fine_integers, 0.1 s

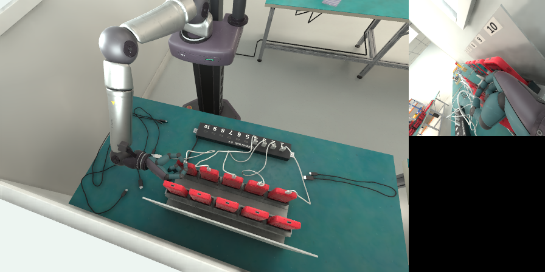R 582 128 154, -61 79 -6, 79 61 -1, 0, tips 19 37 105, 18 56 110, 6 45 63, -10 43 56, -22 41 51. Base. Camera 755 275 754, -42 -18 -89, -29 96 -6
58229,12753,15373,-7481,-14948,-6861,0,1883,3736,10515,1839,5634,11020,650,4508,6265,-988,4340,5621,-2214,4123,5103,0,0,0

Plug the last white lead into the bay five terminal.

57987,12555,15048,-5980,-15280,-6675,15,1865,5346,9615,2320,3545,9318,648,4530,6338,-985,4260,5659,-2183,4129,5119,3,1,-2
